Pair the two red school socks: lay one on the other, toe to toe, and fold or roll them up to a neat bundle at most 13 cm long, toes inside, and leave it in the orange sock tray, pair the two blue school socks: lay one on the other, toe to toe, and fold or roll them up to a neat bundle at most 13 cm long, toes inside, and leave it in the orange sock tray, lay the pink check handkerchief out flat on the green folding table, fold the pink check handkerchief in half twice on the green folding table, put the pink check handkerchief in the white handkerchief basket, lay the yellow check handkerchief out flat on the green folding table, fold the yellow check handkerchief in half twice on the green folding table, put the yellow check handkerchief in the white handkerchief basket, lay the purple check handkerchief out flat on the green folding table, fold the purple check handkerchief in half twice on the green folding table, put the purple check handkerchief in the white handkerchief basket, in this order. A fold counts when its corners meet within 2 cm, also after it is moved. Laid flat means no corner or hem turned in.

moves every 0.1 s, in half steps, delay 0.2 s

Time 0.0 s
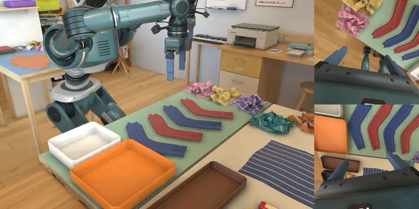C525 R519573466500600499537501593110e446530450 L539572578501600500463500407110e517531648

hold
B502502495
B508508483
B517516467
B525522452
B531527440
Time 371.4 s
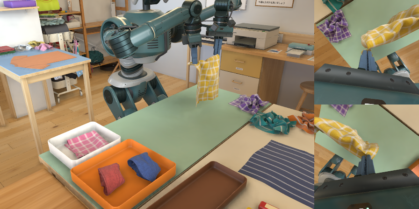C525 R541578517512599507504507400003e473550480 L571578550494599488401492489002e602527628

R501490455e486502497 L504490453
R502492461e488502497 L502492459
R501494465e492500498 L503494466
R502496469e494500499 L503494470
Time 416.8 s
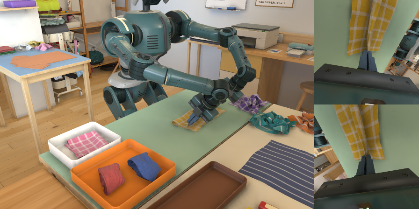C525 R536635494456582537563557447003e488573486 L573635537456582536437443553003e591566588

R507510498500500500510 L506510500500500500510
R504504499500500502506 L504506499500500500506
R502498500500500500509 L500500500500500500509
R500496500 L500498500
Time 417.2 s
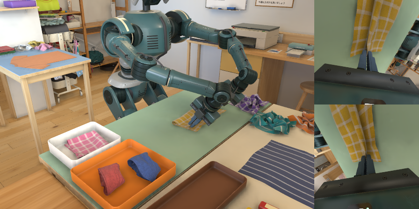C525 R538637493456582537562557447008e490574487 L575637537456582536437443553009e590568587

R500496498500500500511 L500496498500500500512
L500496498
R500498500500500500507 L500496500500500500506
R500496500
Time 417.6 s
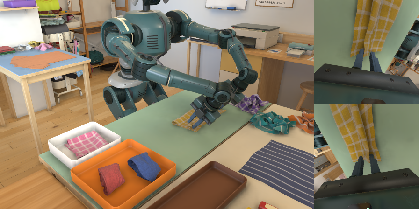C525 R538637493456582537562557447019e490574487 L575637537456582536437443553020e590568587

L500498500
hold
hold
hold
R508494494 L508494492
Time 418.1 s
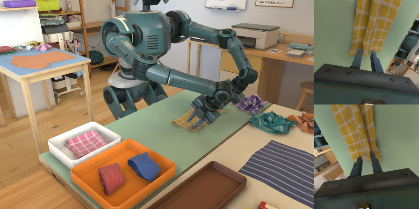C525 R538636493456582537563557447027e490574487 L575636537456582536437443553026e590568587

R516488487499500498500 L516488485499500498503
R518484484495500495500 L518484484495500495500e494482490
R516482485494500492500 L517482488494500492500
R511482490490500489500 L510482492490500489500
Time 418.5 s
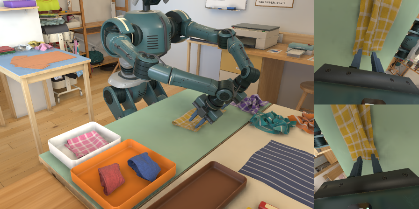C525 R540635491457583536563556447027e492573488 L577635535457583536437444553029e589568586

R503484495489500487503 L505484497489500487500
R502484499487500486500 L502484499489500487500
R502484499487500486500 L500486498487500486500
R500486498489500485500 L500486498487500486500
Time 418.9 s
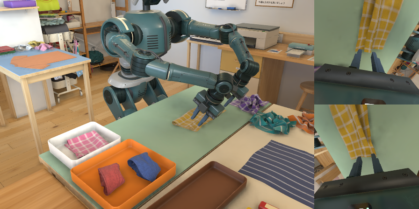C525 R542631489464589530568547443030e489570486 L579631533464589530432454557029e591562588

R500488500489500485500 L502486499489500485500
R500490498489500487500 L500490500489500485500
R502492500489500487500 L500494500489500487500
R500496500490500489500 L502494500490500489500
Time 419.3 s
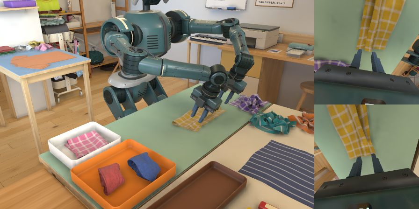C525 R542628489473594522572535440030e483567483 L579628533473594522428465560029e594556592

R500496500494500492500 L500496500494500492500
L500498500497500497500
hold
hold
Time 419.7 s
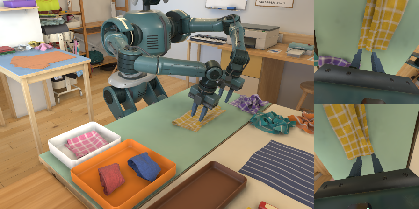C525 R542627489481597515574524437030e478565481 L579627533481597515426476563029e596552595

hold
R498502501499500498500 L498502501499500498500
R498502501495502495500 L495502503495502495500
R495500503494502492500 L492500506494502492500e502478509
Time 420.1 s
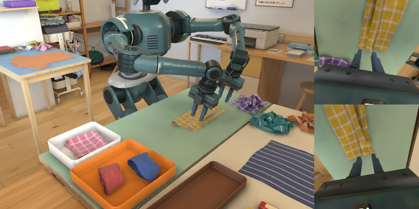C525 R543627489481597515574524437030e478565481 L579627533481597515426476563029e596552596

R495500503492502492500 L492500508492502490500e503478511
R495500503490504489500 L492500506490504489500e505482514
R495500503489504487500 L492500508488504489500
R493502504489504487500 L490500508489504487500
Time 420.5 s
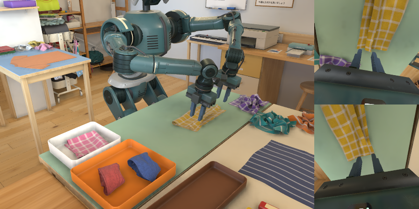C525 R542627490487599510574516435030e474565480 L578627534488599510426484565029e597549597

R493502504488504489500 L490500508489504487500
R493504504488502489500 L492502506489502487500
R494506507489502487500 L494506507489502487500
R492512506489502487500 L492512506489502487500
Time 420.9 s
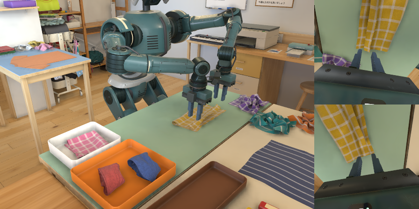C525 R540627491497600502573503432030e468564478 L576627536498600502427497568029e598545600

R494516507489500487500 L492518508488500489500
R494522507488500489500 L494522507488500489500
R494526507490500489500e486504499 L495526505488500489500e495492495
R495528503492500492500 L497530503492500492500
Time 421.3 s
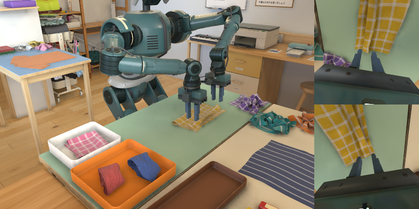C525 R539630492507599493572490432030e463565477 L574630537508599493427510568029e598542602

R498528500495500495500 L500528502
R500526500 L500526500
R500520500 L500522498
R502512499 L502512499
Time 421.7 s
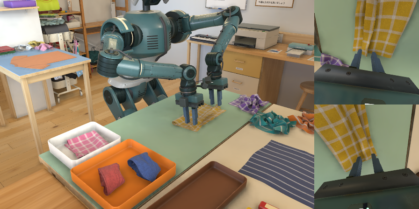C525 R538636493512599488572483432030e461567477 L574636538512599488428517567029e597543600

R505504497 L505504497
R506500493 L506500493
R508498492 L506498491
R508498492 L508498492
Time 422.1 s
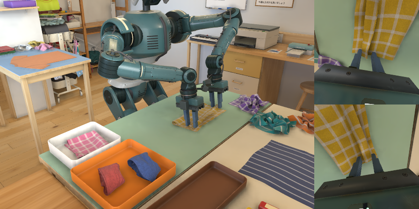C525 R539638492512599488572483432030e461568477 L574639537512599488428517567029e597545599

R508498494 L508498494
R506496493 L508496494
R506492493 L508492494
R508490494 L506492493
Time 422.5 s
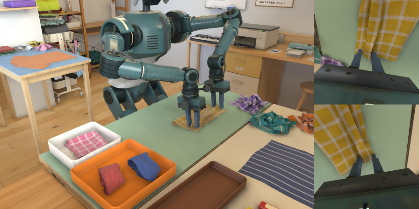C525 R540638491512599488572483432030e462568478 L576638535512599488428517567029e597545599

R508492494 L506492493
R508494494 L508494494
R508496494 L508494492
R508496492 L508496492
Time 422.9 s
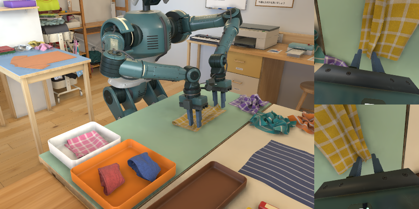C525 R542636489512599488572483432030e463567478 L577637534512599488428517567029e597545599

R509496490 L508498492
R509498490 L508500492
R508500492 L508500492
R510502492 L508502492
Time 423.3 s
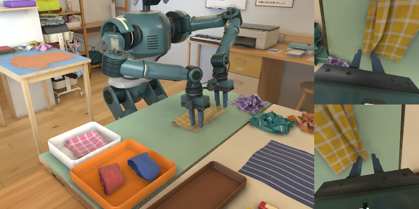C525 R544635487512599488572483432030e465567478 L579636532512599488428517567029e597545599

R510504492 L508504492
R508506492 L508506492
R506508493 L508506494
R503508497 L505508495
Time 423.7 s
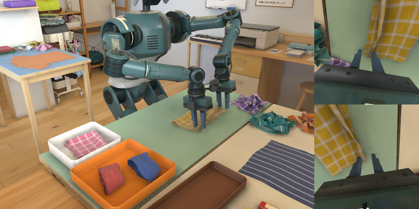C525 R546636485512599488572483432030e466567478 L581636531512599488428517567029e597546599

R503508497 L503508497
R503510497 L502510499
R502512499 L502512499e496500493
R500510500 L500510498e496500493
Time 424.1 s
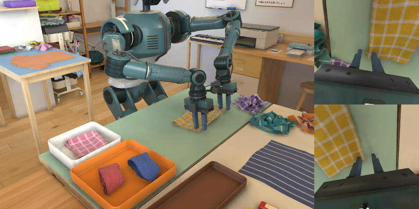C525 R547638484512599488572483432030e467568478 L582638529512599488428517567029e597548598

R500508500 L500506498
hold
L500506500
hold
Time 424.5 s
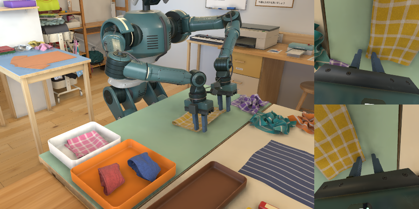C525 R547639484512599488572483432029e468569478 L582639529512599488428517567028e597548597

hold
R500502500 L500500500
R500496500503502503500 L500494500503500503500
R500488500505506503500 L502486500505500505500
R502482500505506505500 L502478500506500508500
R500478500505508505500 L500472500508500508500
R500478500507508506500 L500472500510500509500
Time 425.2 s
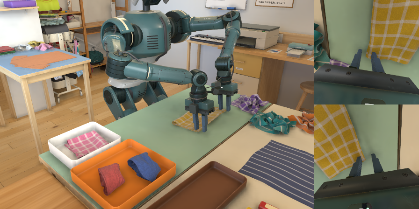C525 R547639484511599490571485431030e468569478 L582639529511599490428515568029e597548597

R500478500508510508500 L502472500510500511500
R501476502510510509500 L504472501508498510503
R501480504508514508500 L505474505505494505500
R500486506507518506503 L506474510503490503500
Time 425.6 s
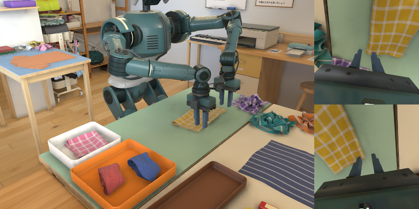C525 R547633485505600495567493426030e470567479 L582632529503600497427504569029e597547598

R503490511505522503500 L510474517502486500500e506478518
R506490516502528500500 L518472525500484500500e510474527
R509492523500532500500 L523472533500484500500e513476536
R513494530500532502500 L528472538500484500500e514478541
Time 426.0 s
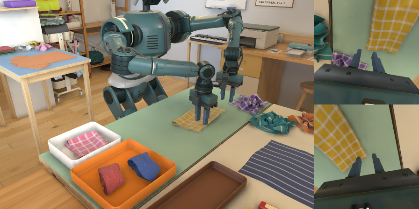C525 R547630486500600500557500418033e473566479 L584626532500600500423500563032e598545600

R516494535500530500500 L530474543500484500500
R519494540500532500503 L532476545500484500500
R520494542500532500500 L530480543502484500500
R520496544500530500503 L531482541502484500503
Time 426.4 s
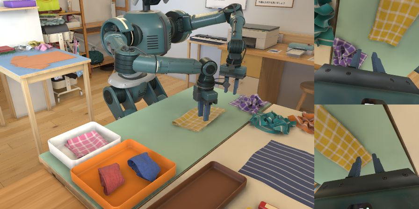C525 R550628492500600500536500407033e476565480 L590620540500600499415501553032e601540610

R520498544500530500500 L531486541500484500500
R520498542500532500500 L528490538500486500500e507490539
R519498540500532500500e530496512 L527494534500488500500
R518500535500530500500e526494511 L526496529500488500500
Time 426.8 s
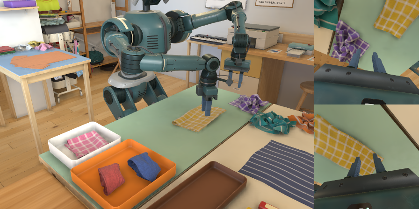C525 R553627500500600500516500401037e482566482 L595616548500600500410500544035e604538620

R518500534500526500500 L523498531502490500500
R518502534500524502503 L521498530502490500500
R518502534498522501500 L522498528500490500500
R518504534498522501503 L524500529500490498500
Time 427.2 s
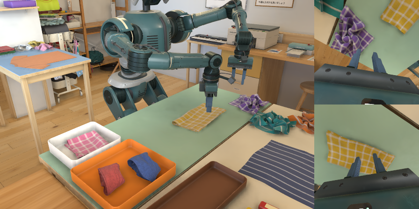C525 R558627510500600500490500400037e488565485 L602615556500600500406500535035e605537627

R519506532498522500500 L524500529500490498500
R519506532500522500500 L522498528500490500500
R518506534500522500500 L522498528500490500500
R518508534498522500500 L522498526500490500500
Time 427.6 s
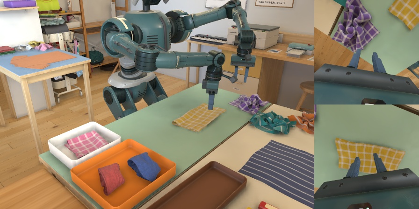C525 R562628517499600498473498404040e494566488 L607615562500600500404501527035e606537634

R519510532498522501503 L522498526500490500500
R521510532498522501500 L522498526500490500500e503514530
R519510530498520500500 L522500526500490500500e503516528
R516512527500518500500 L523500524500490500500
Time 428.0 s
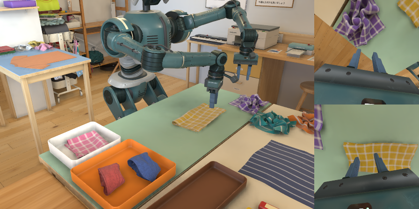C525 R566630524498600498457497410043e500567492 L611614569500600500402500520035e606538640

R514510524500516500500 L523500524500490500500
R515510522500516500500 L521500524502490500500
R514508518498514500500 L519500521502492500500
R511508515498512501500 L516500518500492500500
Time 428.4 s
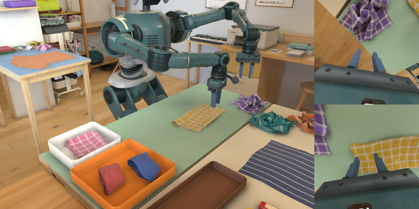C525 R570632530498600497445496417043e505569497 L616614574500600499401500512035e607541646

R509506515500508502500 L513500516
R507506512500508500500 L508500510500496500500
L505500505
hold
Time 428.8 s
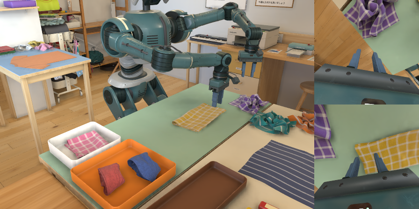C525 R572634534497600496438495422043e509570500 L620614578500600500400500507035e606542650

hold
hold
R500504500
R500510500
R500516500
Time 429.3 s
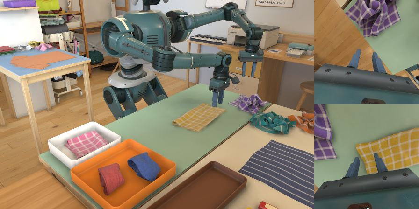C525 R573634535497600497436495423043e509570501 L620614579500600500400500506035e606542651

R500520500
R500520500
R500518500
R500516500
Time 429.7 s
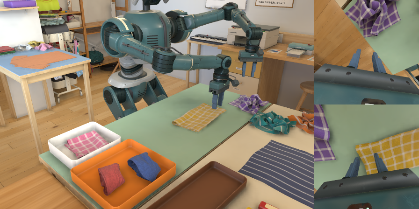C525 R573637535497600496436495423043e509571501 L620614579500600500400500506035e606542650

R500514500
hold
R500506500
hold
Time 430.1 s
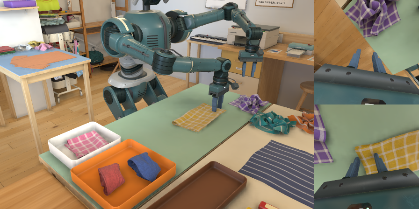C525 R573640535497600497436496423043e509573501 L620614579500600500400500506035e606542650

hold
R499506498500500502494
R495506495500500502490
R493506494498500501500
R492506492497500503492
R494506492
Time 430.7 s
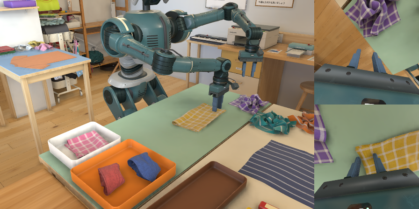C525 R573640535497600497436496423033e509573501 L620614579500600500400500506035e606542650

R494506492497500503494
R492506492
R494506492497500503493
R494506492495500505500
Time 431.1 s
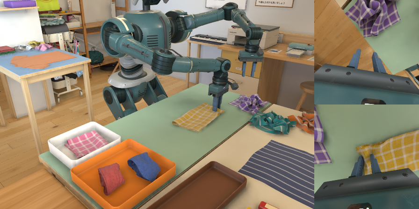C525 R572640533496600495436494423020e509573501 L620614579500600500400500506035e606542650

R493506494495500505496
R494506492494502507500
R494506492494502507495
R493506494495500505495
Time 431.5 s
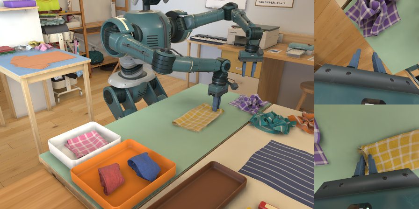C525 R571640532494600492437490423011e509572501 L620614579500600500400500506035e606542650

R493506494495500505500
hold
hold
hold
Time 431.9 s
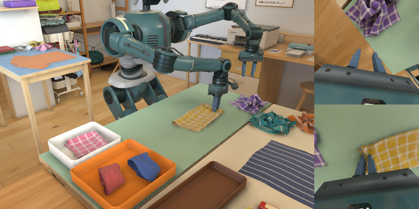C525 R570640531491599489437486424009e510572502 L620614579500600500400500506035e606542650

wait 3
R495502495500500500500
R495498495502500500500
R497494497504500499500
R499490498505500497500
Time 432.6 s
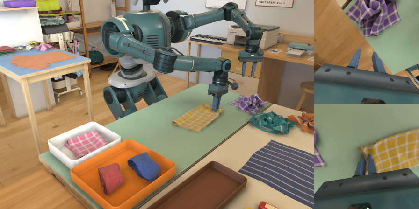C525 R570640531491599489437486424008e510572502 L620614579500600500400500506035e606542650

R499486498506500493500
R497484495508500494500
R495482495508500494500
R494482492508500492500
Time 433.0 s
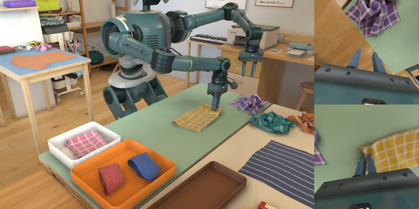C525 R569638530494600492436490424008e507571499 L620614579500600500400500506035e606542650

R494480492510500492500
R492478490510500492500
R491476487510500492500
R489476485511500490500
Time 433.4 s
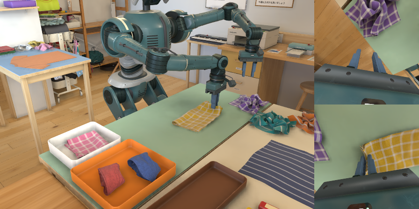C525 R568634529499600499436499423008e502570495 L620614579500600500400500506035e606542650

R485476484510500492500
R484476482510500492500
R485478480510500492500
R483480479510500492500
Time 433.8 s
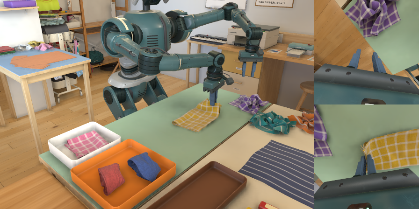C525 R566629526506600507436509423006e495569489 L620614579500600500400500506035e606542650

R483484479510500492500
R483488479511500490500
R483490479513500491500
R483490479512500493500
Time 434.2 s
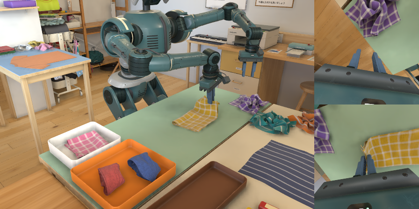C525 R562624521512598514437519424006e486569484 L620614579500600500400500506035e606542650

R481492477510500492500
R481496477511500490500
R481498477511500490500
R483500477510500492500
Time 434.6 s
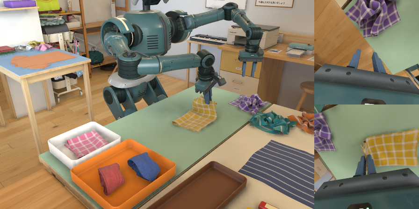C525 R558622516518596523439529426006e476570481 L620614579500600500400500506035e606542650

R481504477510500492500
R479508476510502492500
R479514476508500492500
R481516477509500490500
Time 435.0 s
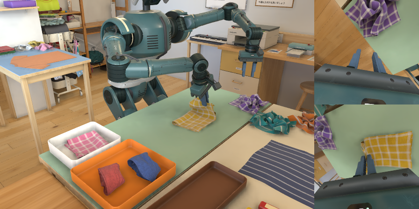C525 R554622511524592530441539429006e467572479 L620614579500600500400500506035e606542650

R481520477510500492500
R483520477510500492500
R485520480508500494500
R486520482505500495500
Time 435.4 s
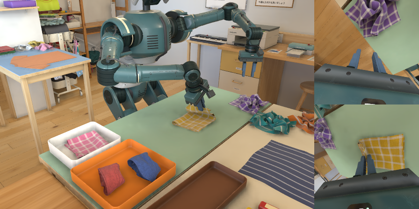C525 R550626506530588537444548432006e458576478 L620614579500600500400500506035e606542650

R487518484505500495500
R490518489505502495500
R492518490503502497500
R494516492503500497500
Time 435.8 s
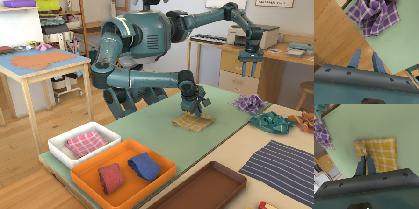C525 R547630502534584542446554435006e453578479 L620614579500600500400500506035e606542650

R496512493
R495510495502500499500
R497506497
hold
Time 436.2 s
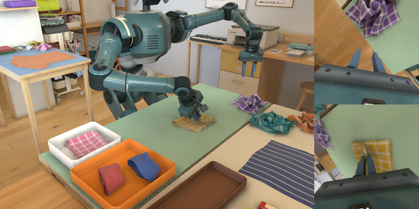C525 R545633500536582543447557437006e451580479 L620614579500600500400500506035e606542650

hold
R497504497
R494508492
R492510490
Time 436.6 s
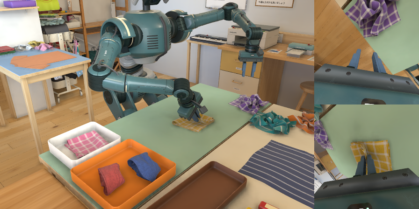C525 R545634500537582544448557437006e450580479 L620614579500600500400500506035e606542650

R492508490
R492508492
R492508492500500500505
hold
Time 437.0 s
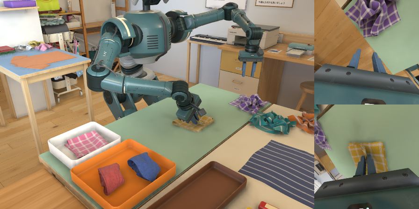C525 R543636498537582544448557437006e449581480 L620614579500600500400500506035e606542650

R500498498500500500507
R500496500
R500496500500500500513
hold
